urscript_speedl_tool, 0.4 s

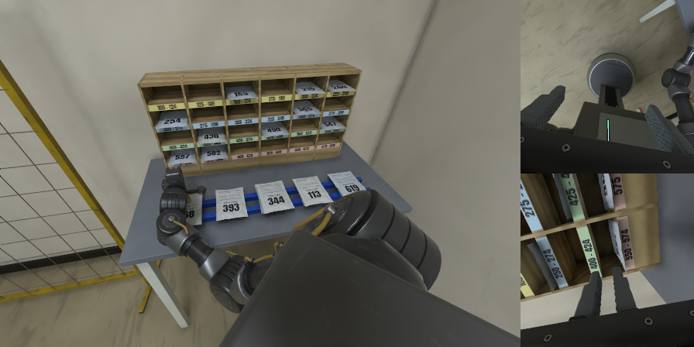R -312 502 644, -25 11 96, 2 99 -11, 17. L -274 112 -47, 0 100 0, 55 0 83, 110. Base. Head -57 39. Camera 1401, 0 63 78, 100 0 0

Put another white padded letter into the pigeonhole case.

speedl(in_tool([0.014, 0.026, -0.242, 0.13, -0.12, -0.02]), a=5) # right
rq_move(216) # right
speedl(in_tool([0.000, 0.000, 0.000, 0.00, 0.00, 0.00]), a=5) # left
rq_move(0) # left
set_base([0.000, 0.000, 0.000])
set_head([0.00, 0.00])
